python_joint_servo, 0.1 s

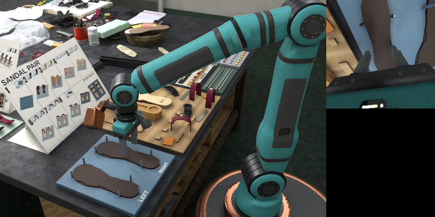R joints -29 -7 124 0 63 29, 488 231 56, 1 0 -100, 1 100 0, 55. Camera -9 988 805, 36 -75 -55, -90 -43 -1
arm.servo_j([-0.498, -0.125, 2.159, -0.005, 1.098, 0.513])
arm.gripper.move(0.055)

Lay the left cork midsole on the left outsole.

arm.servo_j([-0.408, -0.147, 2.116, -0.005, 1.163, 0.422])
arm.gripper.move(0.063)
